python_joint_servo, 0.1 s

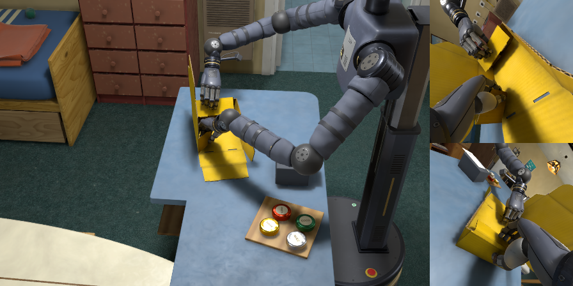R joints 54 37 -63 72 110 -61 -81, 571 -127 63, 11 24 -97, -7 97 23, 38, tips 17 22 124, 21 75 125, 4 76 125, -12 72 122, -28 74 110. L joints 44 31 -60 87 60 -46 -40, 581 64 24, 33 2 -94, -24 97 -7, 0, tips 20 -59 121, 19 -74 125, 3 -57 129, -11 -51 119, -23 -86 109. Torso joints 750. Base. Camera 504 1546 1236, 3 -77 -63, -100 -2 -2
right.servo_j([0.945, 0.648, -1.106, 1.257, 1.925, -1.069, -1.419])
right.gripper.move(0.038)
right.move_thumb(0.017, 0.022, 0.124)
right.move_index(0.021, 0.075, 0.125)
right.move_middle(0.004, 0.076, 0.125)
right.move_ring(-0.012, 0.072, 0.122)
right.move_little(-0.028, 0.074, 0.110)
left.servo_j([0.765, 0.533, -1.042, 1.522, 1.045, -0.807, -0.691])
left.gripper.move(0.000)
left.move_thumb(0.020, -0.059, 0.121)
left.move_index(0.019, -0.074, 0.125)
left.move_middle(0.003, -0.057, 0.129)
left.move_ring(-0.011, -0.051, 0.119)
left.move_little(-0.023, -0.086, 0.109)
torso.move(0.750)
base.move(0.000, 0.000, 0.000)

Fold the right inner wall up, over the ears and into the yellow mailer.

right.servo_j([0.954, 0.648, -1.139, 1.284, 1.837, -1.015, -1.405])
right.gripper.move(0.035)
right.move_thumb(0.015, 0.024, 0.124)
right.move_index(0.021, 0.074, 0.125)
left.servo_j([0.762, 0.524, -1.044, 1.501, 1.051, -0.808, -0.689])
left.move_thumb(0.021, -0.090, 0.098)
left.move_index(0.020, -0.061, 0.122)
left.move_middle(0.005, -0.033, 0.117)
left.move_ring(-0.011, -0.050, 0.119)
left.move_little(-0.026, -0.084, 0.110)
base.move(0.000, 0.000, 0.001)
